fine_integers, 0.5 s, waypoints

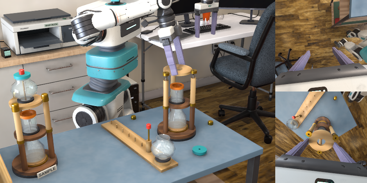R 477 -263 285, 26 2 -97, -10 99 0, 110. L 401 381 258, 0 1 -100, -54 -84 0, 100. Base. Camera 950 -1609 779, -40 83 -39, 90 43 -2
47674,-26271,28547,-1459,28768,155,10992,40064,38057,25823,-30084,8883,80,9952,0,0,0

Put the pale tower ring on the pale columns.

47673,-26273,28046,-1461,28754,174,10114,40053,38059,25830,-30083,8884,78,9952,0,-3,-2
